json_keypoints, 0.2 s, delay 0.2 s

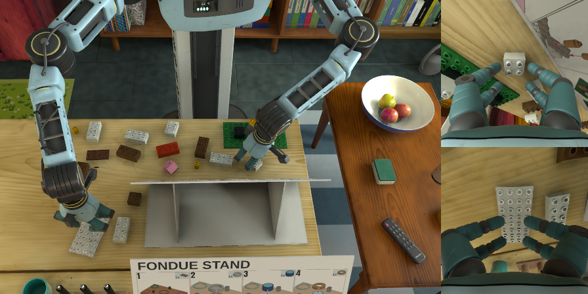R 554 -433 40, 0 0 -100, 46 89 0, 24, tips 19 -21 109, 19 20 109, -19 20 109, -19 -21 109. L 443 23 27, -17 -12 -98, 59 -81 0, 40, tips 19 28 131, 19 -28 131, -19 -28 131, -19 28 131. Base. Camera 1024 -238 1001, -54 16 -83, 23 97 4
{"right": {"points": [554.7, -433.1, 159.9, 543.9, -452.9, 39.9, 564.4, -413.4, 39.8], "thumb": [18.6, -20.6, 109.2], "index": [18.6, 20.1, 109.1], "middle": [-18.6, 20.1, 109.3], "ring": [-18.6, -20.6, 109.1]}, "left": {"points": [462.9, 37.6, 145.0, 460.6, -0.9, 27.4, 425.4, 47.7, 27.5], "thumb": [18.8, 27.9, 130.5], "index": [18.6, -28.3, 131.1], "middle": [-18.6, -27.7, 130.9], "ring": [-18.6, 27.7, 131.0]}, "base": [0.0, 0.0, 0.000]}

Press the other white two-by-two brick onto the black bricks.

{"right": {"points": [554.8, -433.1, 159.7, 543.9, -453.1, 39.8, 564.5, -413.3, 39.6], "thumb": [18.6, -20.6, 109.5], "index": [18.6, 20.4, 109.2], "middle": [-18.6, 20.4, 109.4], "ring": [-18.6, -21.1, 109.4]}, "left": {"points": [462.9, 38.1, 142.7, 453.1, 10.0, 25.2, 433.0, 37.7, 25.2], "thumb": [18.9, 20.6, 130.6], "index": [18.6, -19.3, 130.6], "middle": [-18.6, -19.4, 130.4], "ring": [-18.6, 19.7, 130.5]}}
